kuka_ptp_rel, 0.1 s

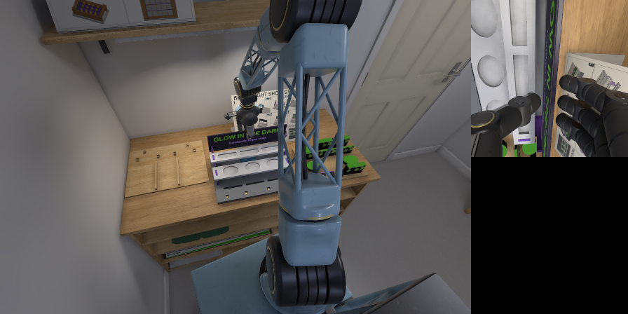R joints 20 32 8 110 -17 32 11, 688 -172 1063, 11 -10 -99, 98 -18 12, 22, tips 0 -24 175, 30 22 178, 0 21 178, -30 21 178. Torso joints 633. Base. Camera 11 174 1780, 59 -25 -77, -38 -92 0

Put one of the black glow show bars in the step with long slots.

GRIP(25.7)
